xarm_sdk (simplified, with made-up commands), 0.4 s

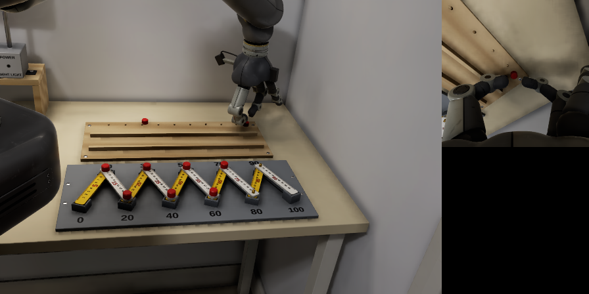R 813 -48 22, 5 -1 -100, 99 -9 5, 24, tips 0 -25 158, 30 125 157, 0 22 160, -30 122 160. Camera -144 -406 520, 79 35 -50, 45 -89 10
arm.set_servo_cartesian([813.1, -48.2, 21.7, 177.0, 0.1, 85.0])
arm.set_gripper_position(133)
arm.move_thumb(0.0, -24.9, 158.0)
arm.move_index(30.3, 124.7, 156.7)
arm.move_middle(0.0, 22.3, 160.0)
arm.move_ring(-30.3, 121.5, 159.8)

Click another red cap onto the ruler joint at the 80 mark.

arm.set_servo_cartesian([813.3, -47.7, 9.4, 176.9, 0.1, 85.0])
arm.set_gripper_position(136)
arm.move_thumb(0.0, -24.8, 158.0)
arm.move_index(30.3, 124.8, 156.6)
arm.move_middle(0.0, 22.7, 160.1)
arm.move_ring(-30.3, 125.8, 155.6)
